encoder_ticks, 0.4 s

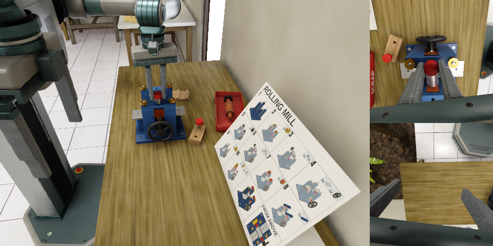R joints 12 110 6 125 -63 93 -146, 368 -477 1139, 0 0 -100, 0 100 0, 128. L joints 88 4 -81 103 90 -99 -156, 489 -95 997, 0 0 -100, -96 -27 0, 29. Torso joints 698. Base. Camera 593 -789 1424, -1 79 -62, 100 2 0
2180,3301,2117,3467,1326,3106,391,128,3055,2099,1121,3215,3074,926,270,29,698,0,0,2048

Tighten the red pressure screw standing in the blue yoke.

2180,3302,2118,3467,1326,3106,391,128,3054,2098,1123,3213,3075,925,598,44,698,0,0,2048
